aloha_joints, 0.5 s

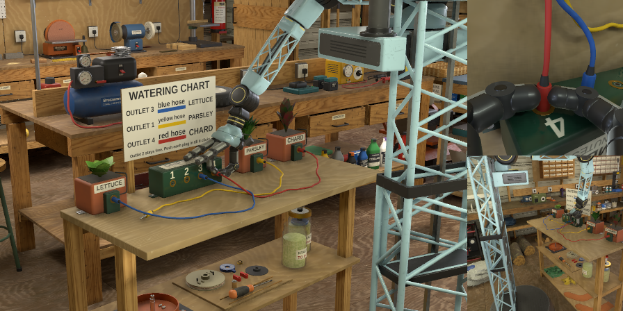R joints 5 87 35 90 -30 16 -79, 608 353 43, -15 45 -88, -28 84 47, 6, tips 0 -17 157, 30 126 155, 0 12 159, -30 126 156. Torso joints 892. Base. Camera -1471 1229 735, 88 -40 -27, -41 -91 0
[0.096, 1.517, 0.603, 1.567, -0.525, 0.286, -1.383, 0.04, 0.000, -0.017, 0.157, 0.030, 0.126, 0.155, 0.000, 0.012, 0.159, -0.030, 0.126, 0.156, 0.892, 0.000, 0.000, 0.000]

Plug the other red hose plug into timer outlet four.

[0.097, 1.512, 0.599, 1.580, -0.527, 0.273, -1.381, 0.00, 0.000, 0.001, 0.145, 0.030, 0.127, 0.155, 0.000, -0.019, 0.136, -0.030, 0.126, 0.155, 0.892, 0.000, 0.000, 0.001]
